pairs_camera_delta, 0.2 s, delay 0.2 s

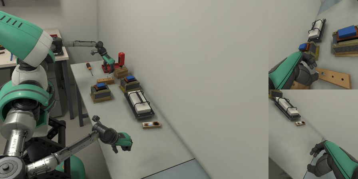R -65 285 979, -9 80 60, 84 -27 48, 30, tips 15 25 124, 24 69 126, 6 70 125, -10 40 66, -22 39 59. L -209 -149 1667, -8 80 59, -87 -35 36, 18, tips 15 -30 124, 24 -63 125, 6 -63 125, -10 -40 66, -21 -39 59. Base. Camera 1005, 8 -80 -59

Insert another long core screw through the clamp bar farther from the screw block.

R: position x=+0 y=+0 z=+0 grip=+1 thumb thumb_x=+0 thumb_y=+0 thumb_z=+0 middle middle_x=+0 middle_y=-1 middle_z=+0 ring ring_x=+0 ring_y=+0 ring_z=+0 little little_x=+0 little_y=+0 little_z=+0 | L: position x=-13 y=+34 z=+23 rotation rx=+0.0 ry=+0.0 rz=-0.1 grip=+1 thumb thumb_x=+0 thumb_y=+0 thumb_z=+0 index index_x=+0 index_y=+0 index_z=+0 middle middle_x=+0 middle_y=+0 middle_z=+0 ring ring_x=+0 ring_y=+0 ring_z=+0 little little_x=-1 little_y=+0 little_z=-1 | base forward=+0 left=+0 turn_left=+0.0
